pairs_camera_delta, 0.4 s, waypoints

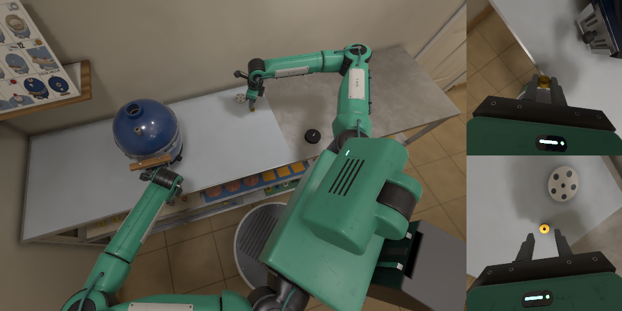R 96 -262 1079, 0 41 91, 35 -85 39, 40. L -251 154 906, -15 34 93, 45 -81 37, 24. Base. Camera 940, -1 -41 -91

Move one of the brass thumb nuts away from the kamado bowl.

R: position x=+0 y=-1 z=+2 rotation rx=-0.1 ry=+0.0 rz=+0.0 | L: position x=+99 y=-101 z=+44 rotation rx=+0.0 ry=+0.0 rz=-0.1 grip=-24 | base forward=+0 left=+0 turn_left=+0.0
